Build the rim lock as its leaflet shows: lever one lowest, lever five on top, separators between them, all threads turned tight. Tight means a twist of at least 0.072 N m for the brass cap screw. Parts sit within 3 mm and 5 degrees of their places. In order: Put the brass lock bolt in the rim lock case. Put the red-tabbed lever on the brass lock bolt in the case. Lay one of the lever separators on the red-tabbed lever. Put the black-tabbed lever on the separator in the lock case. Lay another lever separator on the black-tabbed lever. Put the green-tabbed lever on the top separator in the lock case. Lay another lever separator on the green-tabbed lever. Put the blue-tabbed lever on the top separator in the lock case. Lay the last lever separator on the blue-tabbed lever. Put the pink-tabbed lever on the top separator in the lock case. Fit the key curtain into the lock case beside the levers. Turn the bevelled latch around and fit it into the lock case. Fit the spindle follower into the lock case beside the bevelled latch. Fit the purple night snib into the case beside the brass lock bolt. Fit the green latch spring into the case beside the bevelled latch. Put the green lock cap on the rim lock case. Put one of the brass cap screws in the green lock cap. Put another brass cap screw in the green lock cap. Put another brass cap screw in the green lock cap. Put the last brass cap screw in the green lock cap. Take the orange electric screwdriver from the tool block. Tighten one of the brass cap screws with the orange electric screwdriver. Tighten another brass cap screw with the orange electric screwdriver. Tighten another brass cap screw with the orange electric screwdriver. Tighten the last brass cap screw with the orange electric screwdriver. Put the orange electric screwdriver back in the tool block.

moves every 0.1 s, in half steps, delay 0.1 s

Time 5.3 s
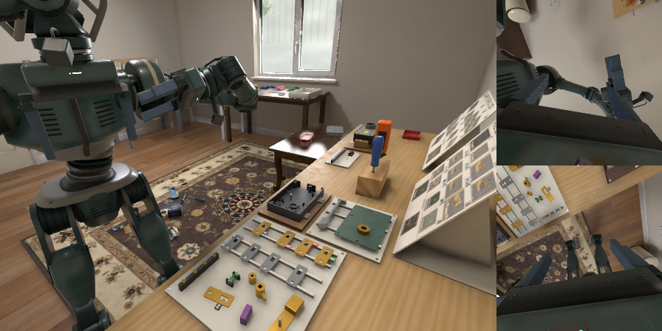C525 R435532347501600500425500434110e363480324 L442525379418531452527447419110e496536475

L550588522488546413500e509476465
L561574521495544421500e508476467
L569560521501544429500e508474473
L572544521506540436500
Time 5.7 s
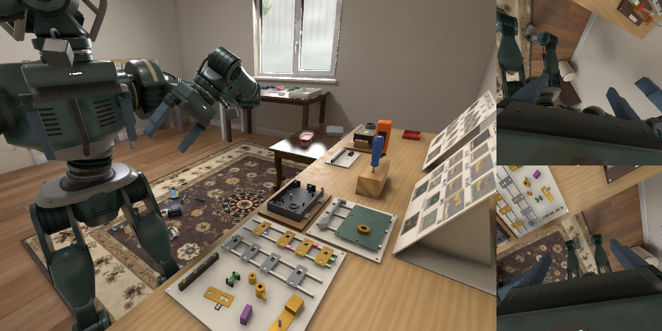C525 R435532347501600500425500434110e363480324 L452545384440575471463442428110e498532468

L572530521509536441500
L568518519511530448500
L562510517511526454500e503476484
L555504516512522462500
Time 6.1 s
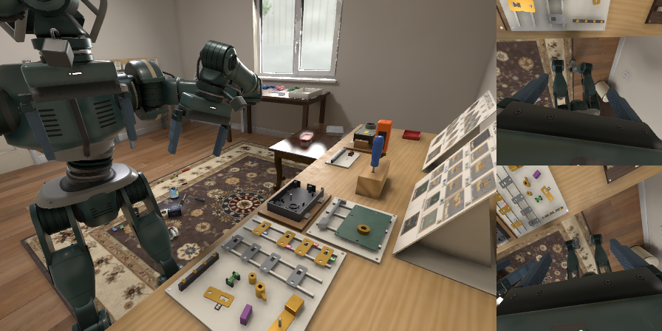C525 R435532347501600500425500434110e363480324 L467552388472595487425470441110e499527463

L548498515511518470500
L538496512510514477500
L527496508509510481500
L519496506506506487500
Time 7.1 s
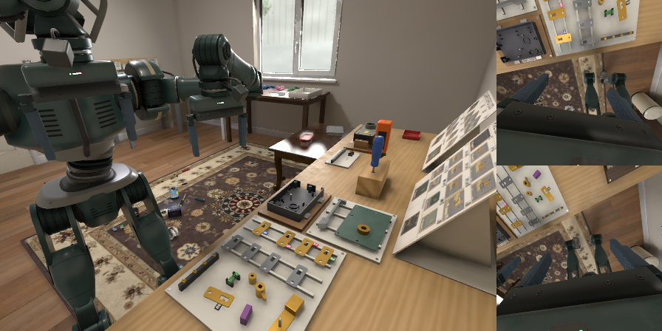C525 R435532347501600500425500434110e363480324 L480551391500600500412500453110e499523459

R440534456500494500500
R424542444500492500500e423522457
R425540446500492500500e421522463
R427540447500492500500e421526469
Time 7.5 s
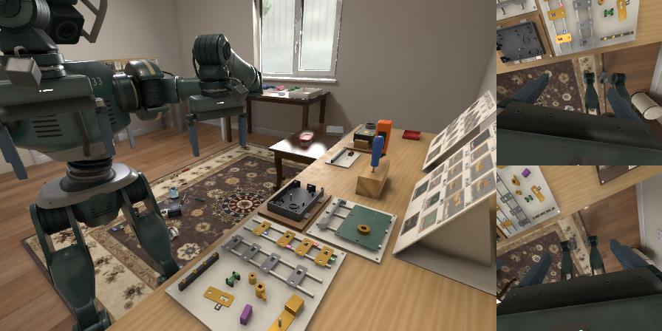C525 R425538339501600500427501431110e352484318 L480551391500600500412500453110e499523459

R425540446502492501500
R425540446500492503500
R427540447499492502500
R427540447500492500500
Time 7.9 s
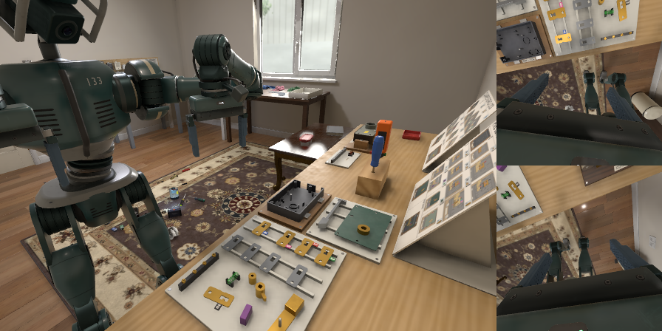C525 R409546328500600500431501427110e335490312 L480551391500600500412500453110e499523459

R425540446500492500500e420538494
R425542446499492502500e422534501
R427540447499492502500e427536505
R430540447502492501500e430540508
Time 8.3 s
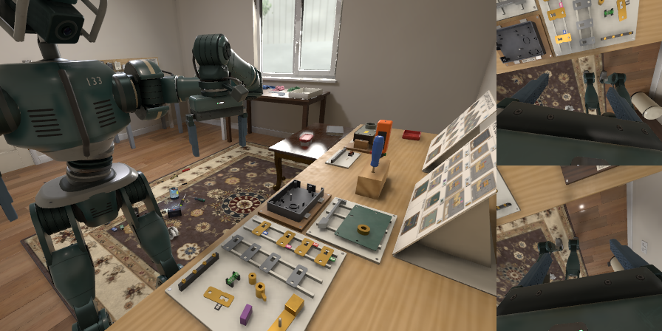C525 R393555316501600500436500423110e318499310 L480551391500600500412500453110e499523459

R431538448502492501500
R448528462500494500500
R470516479
R487508491499498502500
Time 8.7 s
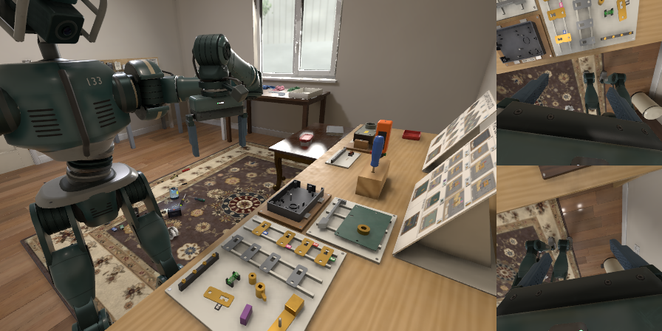C525 R380563306500600501440501420110e304507312 L480551391500600500412500453110e499523459

R494504495
R497502497
hold
hold
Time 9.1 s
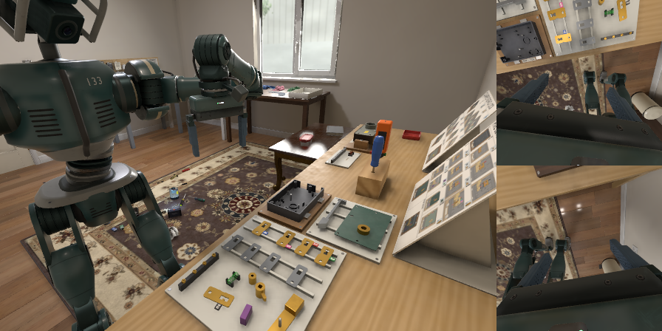C525 R378564305500600500441500419110e303508313 L480551391500600500412500453110e499523459

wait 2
B501503501
B502506502
B503510503
B503513503
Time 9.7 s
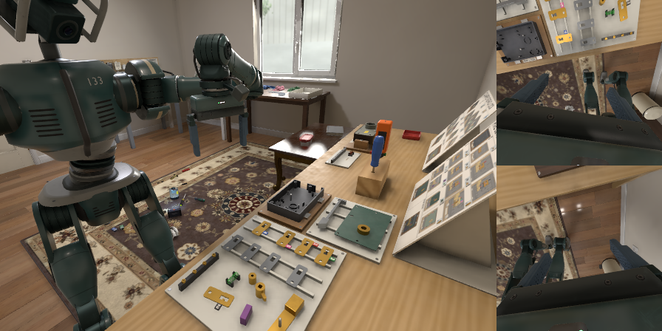C525 R379564305500600500441500419110e304508313 L481551392500600500412500453110e500523460

B504517504
B505520505
B506522506
B507525507
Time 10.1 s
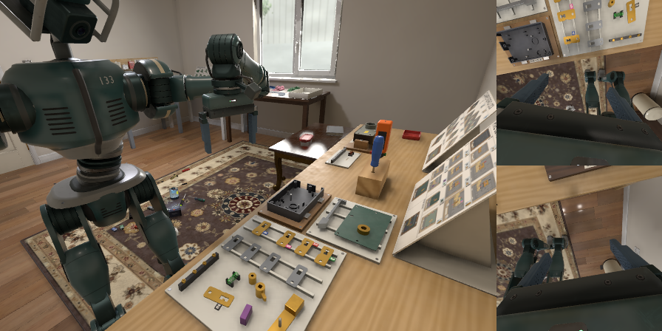C525 R386564309500600500442500418110e312508315 L487551397500600500412500452110e506523465

B507527508
B508530508
B508532509
B509534509
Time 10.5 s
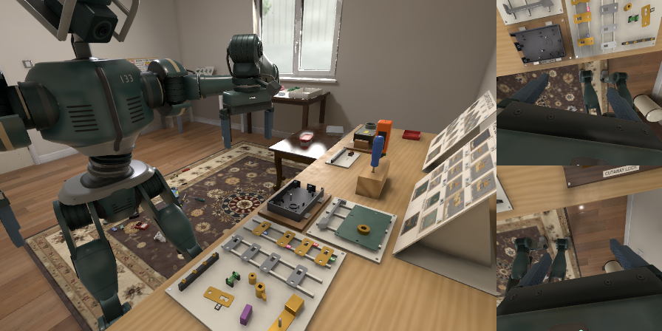C525 R400564314500600500444500417110e325508319 L498551404500600500414500450110e515523473

B509536510
B510538510
B510539511
B510540511
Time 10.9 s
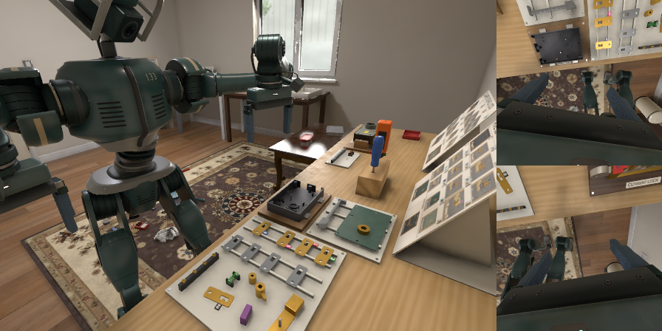C525 R417564322500600500446500416110e342508325 L513551415500600500415500447110e528523484

B510540511
B511541511
B511540511
B511541511
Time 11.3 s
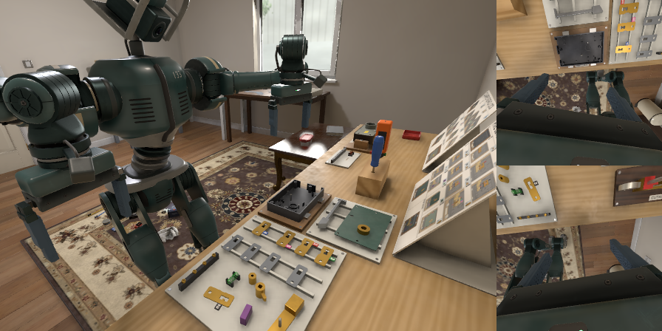C525 R436564332500600500449500414110e361508332 L529551428500600500417500445110e541523497

B510540511
B510539511
B510538511
B510537510
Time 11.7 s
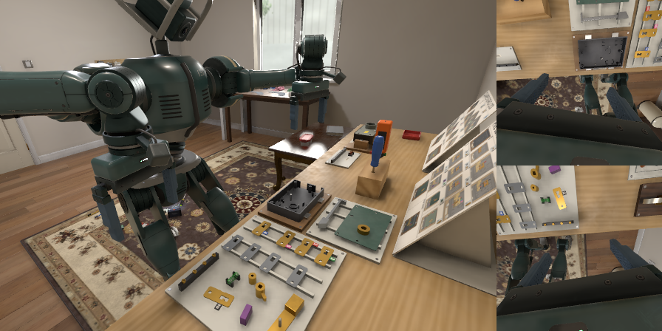C525 R455564342500600500452500412110e380508339 L545551441500600500419500442110e555523511

B509536510
B509534509
B508532509
B508529508
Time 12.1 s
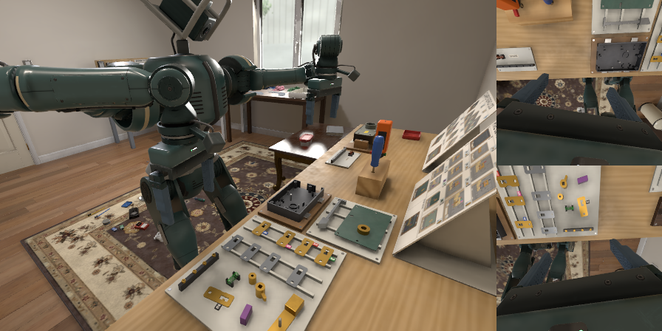C525 R471564351500600500455500411110e396508347 L558551453500600500420500440110e566523523

B507527507
B506524506
B505521506
B505518506
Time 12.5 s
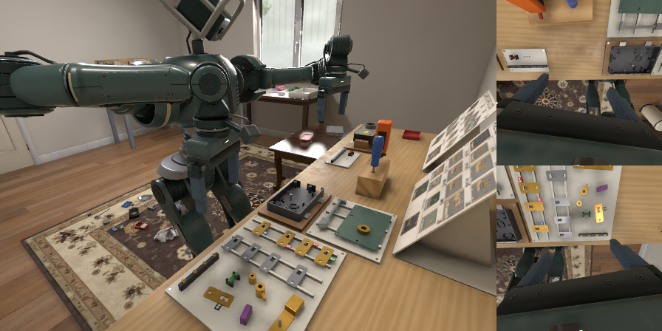C525 R484564359500600500456500410110e409508353 L568551462500600500422500438110e575523533

B504515504
B503512503
B502509502
B502505502
